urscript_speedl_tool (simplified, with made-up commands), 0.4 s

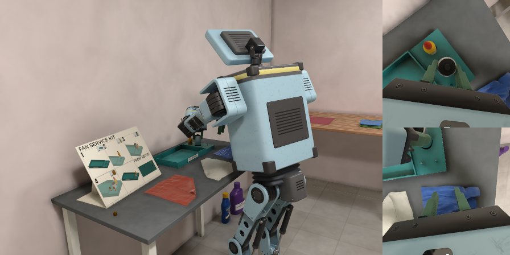R 172 507 1928, -17 98 11, 49 -1 87, 39. L 20 551 1973, -4 91 41, 100 1 8, 40. Base. Camera 635, -1 24 97, 100 4 0

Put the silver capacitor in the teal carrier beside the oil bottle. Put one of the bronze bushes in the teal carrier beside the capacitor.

right: speedl(in_tool([0.000, 0.000, 0.000, 0.00, 0.00, 0.00]), a=5)
right: rq_move(164)
left: speedl(in_tool([-0.010, 0.000, 0.022, 0.00, 0.00, 0.00]), a=5)
left: rq_move(172)
set_base([0.000, 0.000, 0.000])
